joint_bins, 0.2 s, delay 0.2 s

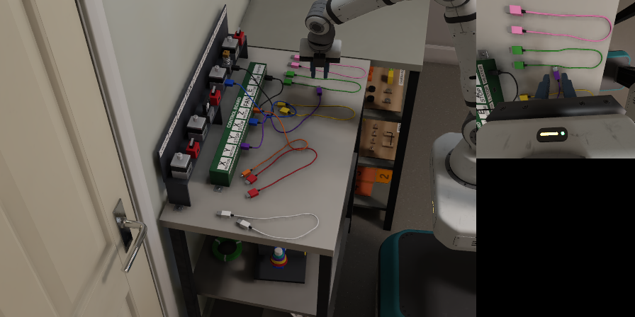R joints 22 18 111 -13 48 76, 497 -218 70, 0 -18 -98, -100 0 0, 24. Torso joints 400. Base. Camera 438 1260 1314, 14 -66 -73, -99 -15 -6

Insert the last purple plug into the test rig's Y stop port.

128 128 130 128 125 124 55 128 128 128 128
